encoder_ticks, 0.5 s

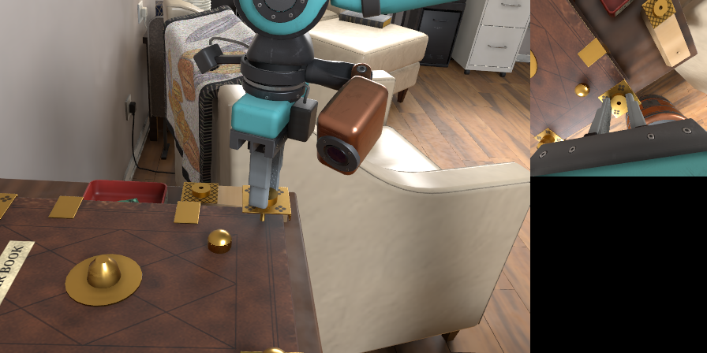R joints 32 13 93 0 74 -165, 674 -381 874, -1 0 -100, -73 -68 0, 26. Camera 912 36 1184, -42 -74 -52, -89 45 8
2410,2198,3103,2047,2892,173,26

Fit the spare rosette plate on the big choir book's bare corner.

2410,2201,3108,2047,2886,172,0
